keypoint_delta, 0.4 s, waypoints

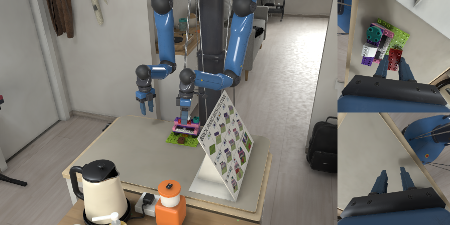R -161 841 1529, 0 100 0, 79 0 62, 37. L 32 813 1366, -10 99 -8, -10 -9 -99, 31. Base. Camera 938, -3 49 87, 100 6 0

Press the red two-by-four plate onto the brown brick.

R500500500 L469563467522506549526498486 B500500500
